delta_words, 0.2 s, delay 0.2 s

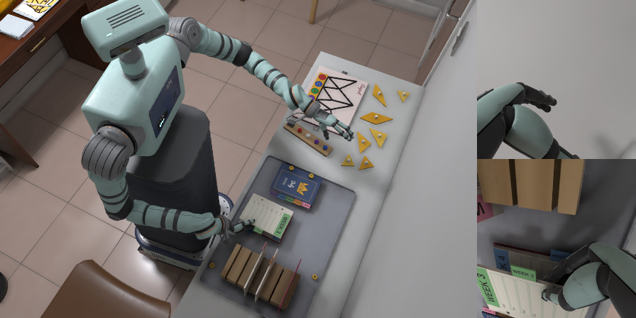R 23 1381 535, 92 11 38, -13 99 1, 0, tips 12 34 104, 21 43 106, 5 45 105. L 321 1211 776, 53 75 -39, -61 66 44, 81, tips 13 10 103, 18 -89 104, 3 -90 105. Base. Camera 1438, -1 87 50, 100 2 0

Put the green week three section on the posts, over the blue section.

R down 9 away 1 tipnear 5 tipleft 3t508535478i493481489m498484490 L right 0 B500500500
